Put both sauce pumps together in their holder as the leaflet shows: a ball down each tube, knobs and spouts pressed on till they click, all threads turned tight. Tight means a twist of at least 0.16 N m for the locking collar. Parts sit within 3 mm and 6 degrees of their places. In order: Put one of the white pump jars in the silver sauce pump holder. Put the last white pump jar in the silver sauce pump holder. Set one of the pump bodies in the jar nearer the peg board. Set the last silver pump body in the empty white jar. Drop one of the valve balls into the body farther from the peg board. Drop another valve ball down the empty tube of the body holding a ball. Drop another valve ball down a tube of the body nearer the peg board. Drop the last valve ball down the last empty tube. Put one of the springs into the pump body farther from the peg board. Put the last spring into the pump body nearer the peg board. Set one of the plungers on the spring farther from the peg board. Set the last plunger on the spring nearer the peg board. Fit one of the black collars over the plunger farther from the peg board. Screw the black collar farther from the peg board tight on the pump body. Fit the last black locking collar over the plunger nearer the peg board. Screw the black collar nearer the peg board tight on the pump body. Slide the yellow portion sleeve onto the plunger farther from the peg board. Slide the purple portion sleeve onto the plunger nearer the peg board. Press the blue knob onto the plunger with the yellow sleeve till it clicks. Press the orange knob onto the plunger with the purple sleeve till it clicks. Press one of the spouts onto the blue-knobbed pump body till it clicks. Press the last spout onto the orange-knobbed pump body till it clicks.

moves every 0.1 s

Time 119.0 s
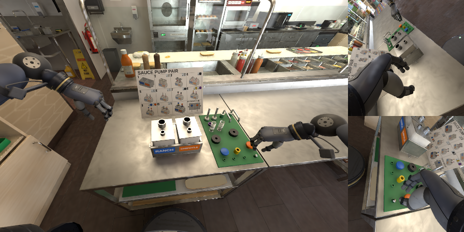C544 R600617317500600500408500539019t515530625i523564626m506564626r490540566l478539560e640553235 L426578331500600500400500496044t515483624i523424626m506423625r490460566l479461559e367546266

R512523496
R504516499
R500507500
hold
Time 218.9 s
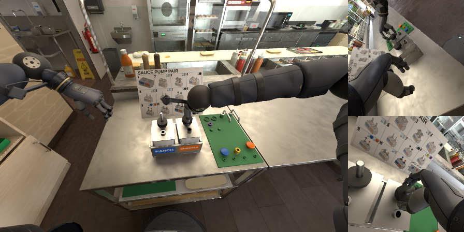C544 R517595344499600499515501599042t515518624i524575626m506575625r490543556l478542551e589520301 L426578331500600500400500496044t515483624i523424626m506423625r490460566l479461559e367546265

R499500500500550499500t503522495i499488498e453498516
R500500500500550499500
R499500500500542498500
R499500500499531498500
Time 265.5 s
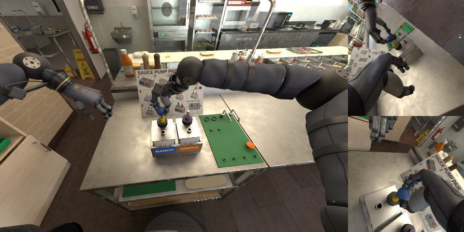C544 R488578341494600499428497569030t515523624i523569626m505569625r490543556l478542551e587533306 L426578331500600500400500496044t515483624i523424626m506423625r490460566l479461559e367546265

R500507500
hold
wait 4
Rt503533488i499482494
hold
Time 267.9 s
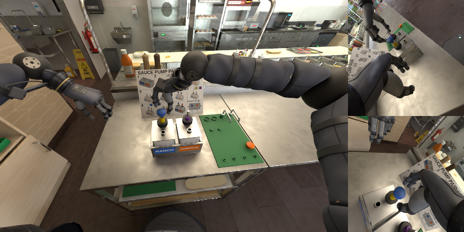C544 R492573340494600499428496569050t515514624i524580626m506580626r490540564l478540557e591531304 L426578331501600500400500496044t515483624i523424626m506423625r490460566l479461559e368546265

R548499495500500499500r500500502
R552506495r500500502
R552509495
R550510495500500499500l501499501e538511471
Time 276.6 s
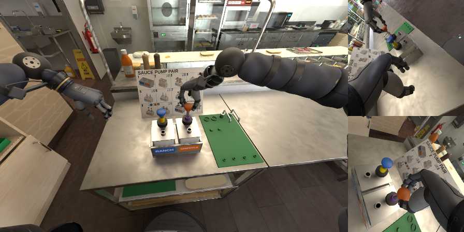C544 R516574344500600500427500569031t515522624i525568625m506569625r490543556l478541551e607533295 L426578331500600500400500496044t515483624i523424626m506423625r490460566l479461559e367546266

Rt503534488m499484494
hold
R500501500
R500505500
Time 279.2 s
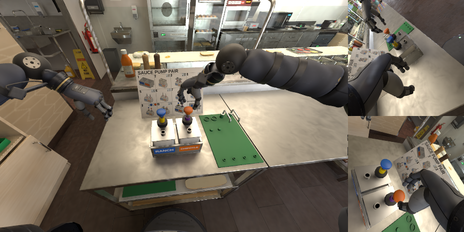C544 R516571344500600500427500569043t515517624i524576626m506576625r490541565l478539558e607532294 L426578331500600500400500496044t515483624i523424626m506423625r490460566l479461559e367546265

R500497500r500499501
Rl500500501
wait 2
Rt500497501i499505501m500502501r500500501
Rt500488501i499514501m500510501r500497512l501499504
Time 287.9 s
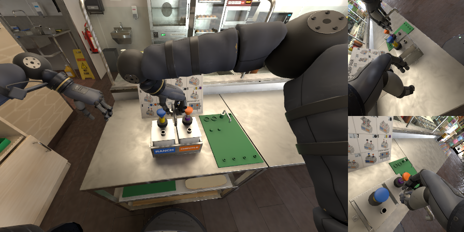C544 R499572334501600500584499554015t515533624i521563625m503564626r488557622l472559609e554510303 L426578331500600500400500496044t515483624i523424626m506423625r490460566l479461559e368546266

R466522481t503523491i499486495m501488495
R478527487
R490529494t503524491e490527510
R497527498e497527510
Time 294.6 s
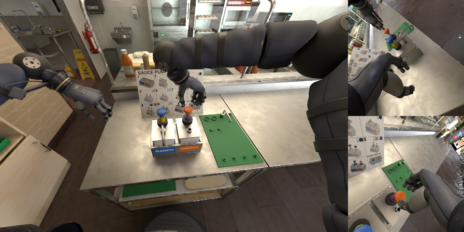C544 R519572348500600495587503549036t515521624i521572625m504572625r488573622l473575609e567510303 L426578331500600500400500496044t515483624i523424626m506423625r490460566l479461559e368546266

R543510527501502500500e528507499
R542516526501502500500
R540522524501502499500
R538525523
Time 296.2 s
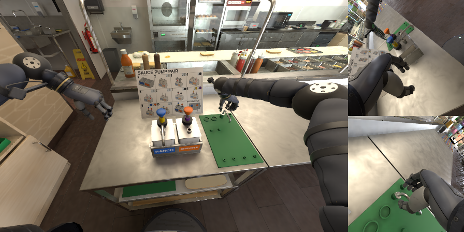C544 R580616385500600499591500541036t515521624i521572625m504572625r488573622l473575609e590540306 L426578331500600500400500496044t515483624i523424626m506423625r490460566l479461559e367546265

R501512500e499507501
R500504500
hold
hold
R499508500
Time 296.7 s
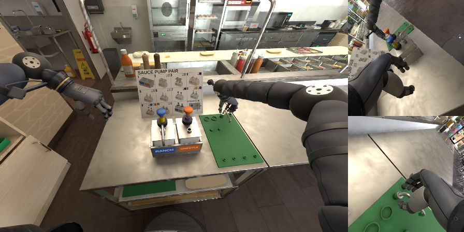C544 R580618385500600500591500541036t515521624i521572625m504572625r488573622l473575609e590542306 L426578331500600500400500496044t515483624i523424626m506423625r490460566l479461559e367546265

R500516500500501501500
R500518500
R500515500
R500509500
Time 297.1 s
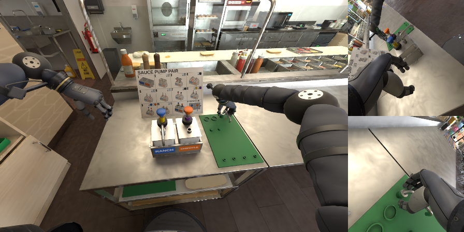C544 R579625385499600500591501541036t515521624i521572625m504572625r488573622l473575609e589547307 L426578331500600500400500496044t515483624i523424626m506423625r490460566l479461559e367546265

hold
hold
Rt500503500i500496500m500496500r500495500l500496500
Rt500511500i500488500m500489500r500487500l500489500
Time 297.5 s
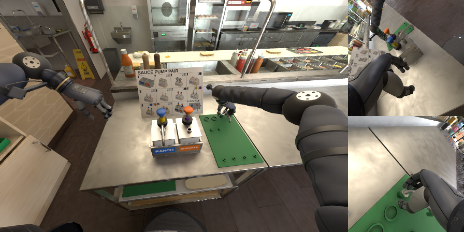C544 R580626385500600500591501541033t515523624i521570625m504570625r488571622l473573609e589547307 L426578331500600500400500496044t515483624i523424626m506423625r490460566l479461559e367546265

Ri500488500m500489500r500487500l500488500
Rt500510500m500489500r500494499l500490500
Rt500500499i499497499m501500500r500496499
R499501499t501513495i499491496m501497498
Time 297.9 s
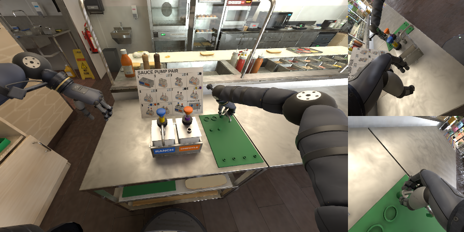C544 R580626385500600500591500541019t515530624i521563626m504564626r488561621l472561609e589547307 L426578331500600500400500496044t515483624i523424626m506423625r490460566l479461559e367546265

Rt503527488i499484493m501494496
Rt504534484i499479491m500490495
Rt504531486
Rt504531486i499478492m501488496r500498500l500498500
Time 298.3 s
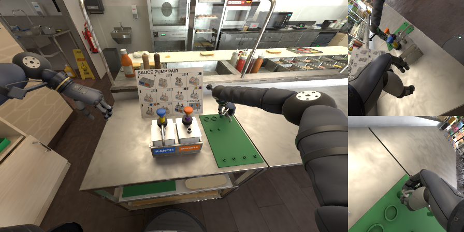C544 R580626385500600500591500541014t515534623i521563625m503564625r488559621l472561609e589547307 L426578331500600500400500496044t515483624i523424626m506423625r490460566l479461559e367546265

Rm501488495
hold
R500499500
R500497500
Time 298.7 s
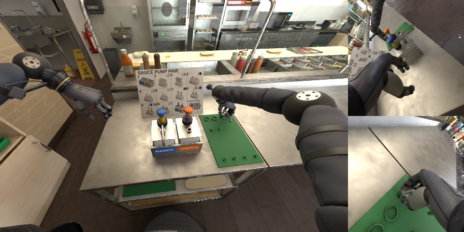C544 R580626385500600500591500541013t515534623i524562625m504564625r488557621l472559609e589547307 L426578331500600500400500496044t515483624i523424626m506423625r490460566l479461559e367546265

R500494500
R500486499
R498477498e503485498
R491468492e505478496
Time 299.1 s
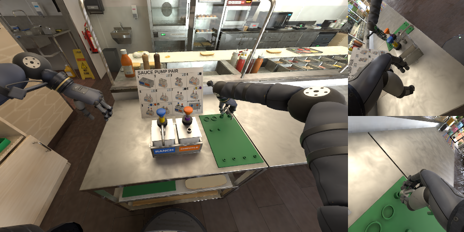C544 R579619385500600500591500541013t515534623i524561625m503564625r488557621l472559609e590544306 L426578331500600500400500496044t515483624i523424626m506423625r490460566l479461559e367546265

R483463484e505473495
R474465477
R468470472m501486494
R465473470
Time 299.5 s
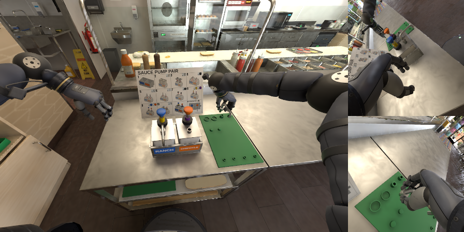C544 R567604374500600500591500541013t515534623i524561625m503564625r488557621l472559609e592533304 L426578331500600500400500496044t515483624i523424626m506423625r490460566l479461559e367546265

R465473470
R465472470
R465472469e490479498
R465473469e487478498
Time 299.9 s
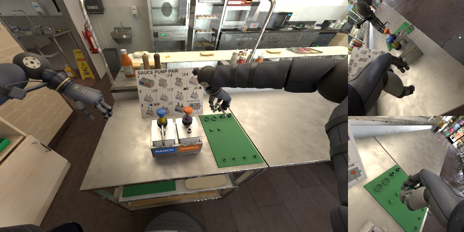C544 R551592361500600500591500541013t515534623i524561625m503564625r488557621l472559609e590524302 L426578331500600500400500496044t515483624i523424626m506423625r490460566l479461559e367546265

R464473469t506530486i496479491
R464473469499500500500
R464473469e479476497
R464474469e473468493
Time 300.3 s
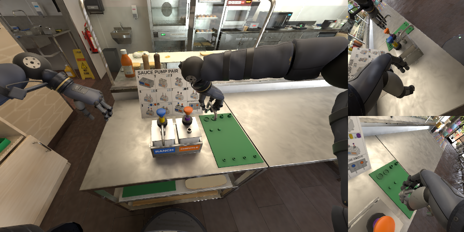C544 R536580347500600500591500541013t516534623i524561625m503564625r488557621l472559609e583515301 L426578331500600500400500496044t515483624i523424626m506423625r490460566l479461559e367546265

R463477469499499500500e469466490
R462489468e468477494
R464503468499500500500e470491501
R474519477
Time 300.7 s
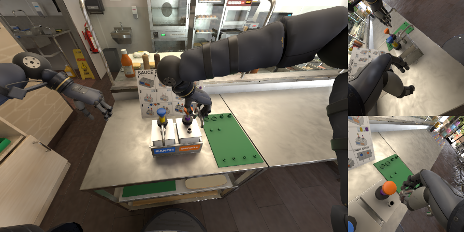C544 R520577334500600500591500541013t516534623i524561625m503564625r488557621l472559609e570504299 L426578331500600500400500496044t515483624i523424626m506423625r490460566l479461559e368546266

R485529487
R494528495
R498521499
R500511499
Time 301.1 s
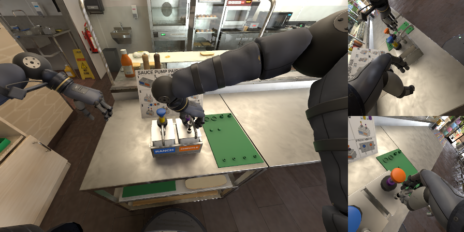C544 R517588331500600499591500541013t516534623i524561625m503564625r488557621l472559609e565509302 L426578331500600500400500496044t515483624i523424626m506423625r490460566l479461559e367546265

hold
R500500500
hold
hold
R500501501498500499500
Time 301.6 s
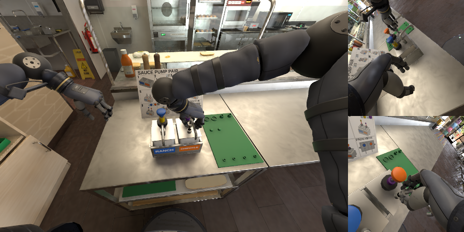C544 R517589331500600499591500541013t516534623i524561625m503564625r488557621l472559609e565510303 L426578331500600500400500496044t515483624i523424626m506423625r490460566l479461559e367546265

R500502501497499499500
R500505501
R500508501
R500511500
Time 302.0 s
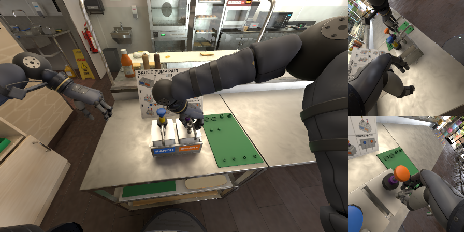C544 R517591332501600497591501542013t516534623i524561625m503564625r488557621l472559609e565512304 L426578331500600500400500496044t515483624i523424626m506423625r490460566l479461559e367546265

R500511499i495478490m501486493
R500511499499500500500
Rt504531485i497480492m501489496
hold
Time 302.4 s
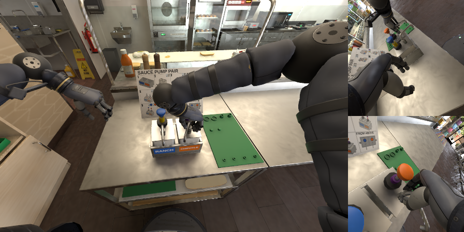C544 R517594331501600496591501542013t520534623i518562625m503562624r488557621l472559609e564513304 L426579331500600499400500496044t515483624i523424626m506423625r490460566l479461559e367546265

Rt498530486m501494498
Rt497523491i502483494m501494498
Rt497523491m501493497
Rt498522491i500483494m501491497
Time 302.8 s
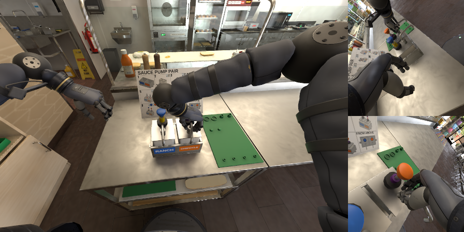C544 R517594332501600496591501542013t515535623i523560625m503566626r488557621l472559609e564513305 L426578331500600500400500496044t515483624i523424626m506423625r490460566l479461559e367546265

Rt500519492i498487495m501489495
R501500500500498500500i498490496
R501499500500494500500
R501499499500493500500
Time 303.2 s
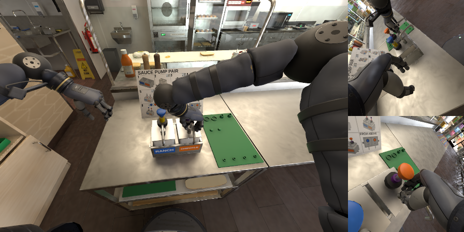C544 R517594332501600496588501547013t513535623i522560625m503566626r488557621l472559609e565513304 L426578331500600500400500496044t515483624i523424626m506423625r490460566l479461559e368546265

hold
hold
R500500500500506500500
R500500500500511500500
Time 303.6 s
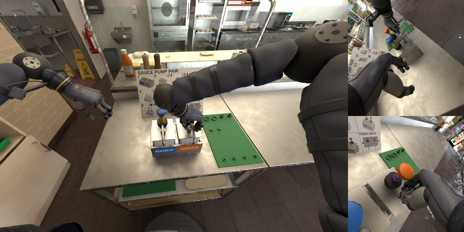C544 R517594332501600496589501545013t514535623i522560625m503566626r488557621l472559609e565513304 L426578331500600500400500496044t515483624i523424626m506423625r490460566l479461559e368546265

R500500499500508500500t503520492i499489496m502488495
Re497498499
hold
hold
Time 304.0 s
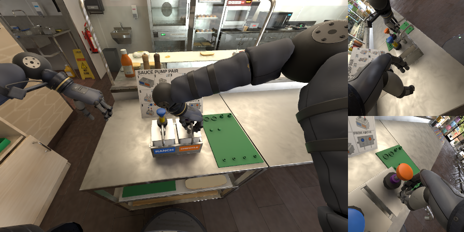C544 R517594332501600496592501539013t514535623i522560625m504566626r488557621l472559609e563513305 L426578331500600500400500496044t515483624i523424626m506423625r490460566l479461559e367546265

hold
hold
R500503500
R500507500500501500500
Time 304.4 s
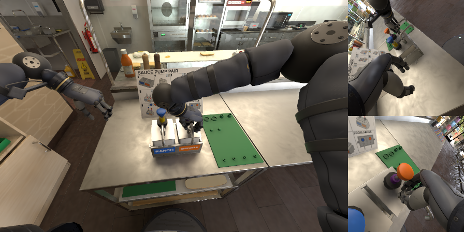C544 R517595332501600496592501539013t514535623i522560625m504566626r488557621l472559609e563513305 L426578331500600500400500496044t515483624i523424626m506423625r490460566l479461559e368546265

R500509500
R501510499t504524490i498488496m500487495
R501513499t505527488i498486495m501486495
R501515499t505530485i498484493m501485494
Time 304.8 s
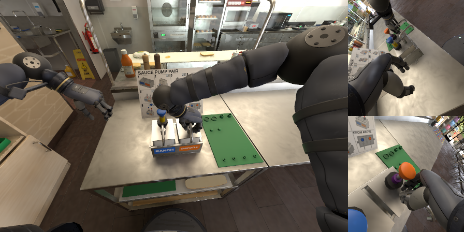C544 R517596333501600498592500538012t514535623i522559625m503565625r488557621l472559609e563515306 L426578331500600500400500496044t515483624i523424626m506423625r490460566l479461559e368546266

Ri498482493m501487496
R501513499t505530485
R501508499
R501502498
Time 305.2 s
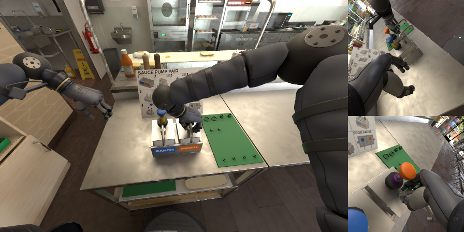C544 R517596332501600497592500538012t514535622i521559625m503566625r488557621l472559609e563515306 L426578331500600500400500496044t515483624i523424626m506423625r490460566l479461559e368546266

R501498498
R501494498
R501494498
hold
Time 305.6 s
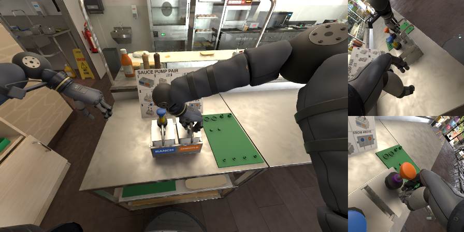C544 R517595332501600496592500538012t514536622i521560625m502566626r488557621l472559609e563514305 L426578331500600500400500496044t515483624i523424626m506423625r490460566l479461559e367546265

Rt505529486i499482492
Rt505528487
hold
hold
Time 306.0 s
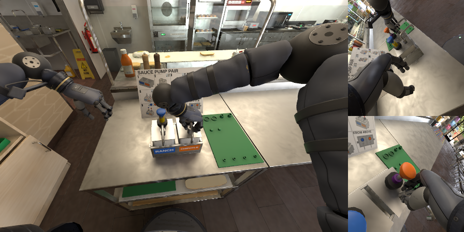C544 R517595332501600496592501538012t514536622i521559625m503566626r488557621l472559609e563514305 L426578331500600500400500496044t515483624i523424626m506423625r490460566l479461559e367546265

R500491498t504527488i499483493
R500486498
R500484498
R500485499t504528488i497483494m502483494r500497500l500497500
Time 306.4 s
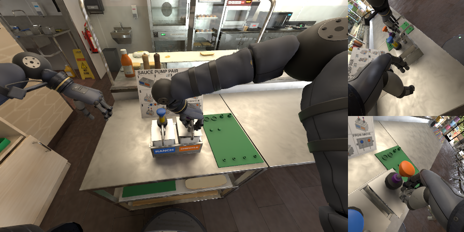C544 R517590331501600496592501538010t515537622i523557625m502567627r488557621l472559609e564512304 L426578331500600500400500496044t515483624i523424626m506423625r490460566l479461559e367546265

R500490500
Rt504526488i497484494m502482493r500497500
R500496499t504525489i498485494m502483493
Rt504521491i499488495m502485494l500499500
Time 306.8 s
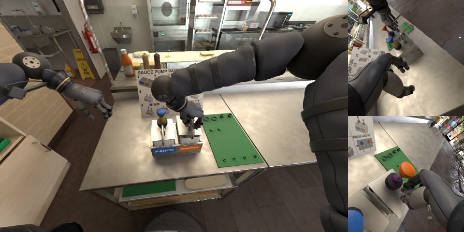C544 R517589331501600496592501538010t514536623i521557625m502567627r488554621l472556609e565511303 L426578331500600500400500496044t515483624i523424626m506423625r490460566l479461559e368546265

Rt504518493i499489496m502486495
hold
Rm502485494
Rt503518493i498490496m502486494
